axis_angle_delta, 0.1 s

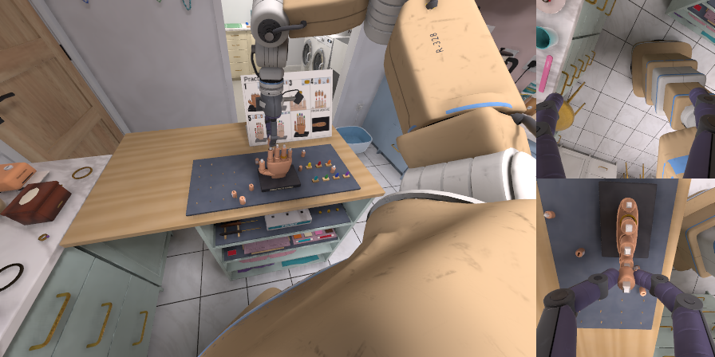R 428 -358 201, -1 0 -100, -87 50 1, 11, tips 0 -14 145, 0 14 146. L 305 299 336, 0 0 -100, 0 -100 0, 126, tips 0 75 146, 0 -74 147. Base. Head -40 48. Camera 80 -51 537, 51 -43 -74, -65 -76 0

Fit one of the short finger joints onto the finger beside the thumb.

right position: -0.1 -0.1 -0.6; gripper: 0.0; thumb: 0.0 1.2 -0.5; index: 0.0 -1.8 -0.8
left position: 0.0 0.0 0.0
base: 0.0 0.0 0.0
